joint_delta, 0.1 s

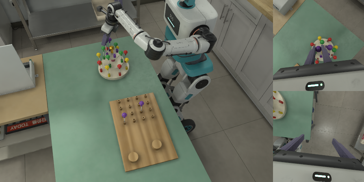R joints 111 79 -86 107 -79 112 -150, 370 -420 231, 0 0 -100, 0 -100 0, 128. L joints 101 10 -78 76 88 -88 28, 547 -38 246, 26 -21 -94, -63 -78 0, 25. Torso joints 322. Base. Camera 676 1048 1148, -18 -59 -79, -96 29 0

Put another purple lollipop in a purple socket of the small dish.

L491505495515489509508494
